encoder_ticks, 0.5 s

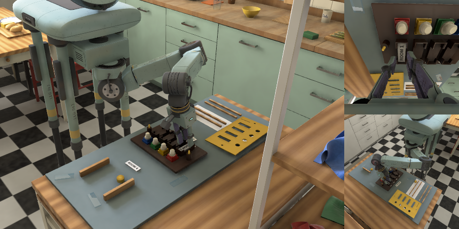R joints -53 112 76 109 72 107 31, 661 13 75, -1 24 -97, -100 -1 0, 26. Torso joints 567. Base. Camera 1330 -679 770, -62 58 -53, 67 74 1
1445,3318,2917,3283,2870,3269,2405,26,567,0,0,2048

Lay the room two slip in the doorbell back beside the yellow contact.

1356,3347,2879,3262,2768,3262,2160,38,567,0,0,2048
